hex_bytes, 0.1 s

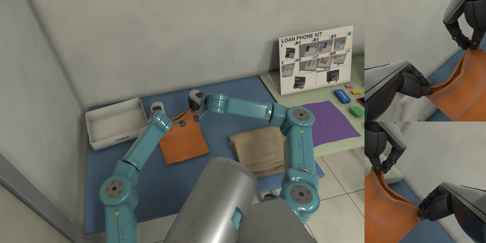R 3 811 807, -16 94 29, -46 -34 82, 0, tips 15 36 125, 21 53 126, 5 49 126. L -143 816 753, -8 94 33, 24 34 -91, 0, tips 15 -39 125, 21 -49 125, 4 -50 126. Base. Camera 1781, -4 75 66, 100 6 0

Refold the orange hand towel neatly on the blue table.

7F482C847800800800FFF8008008008008008008008008007FA7D68497EF801800FFF800800800800800800800800800800800800
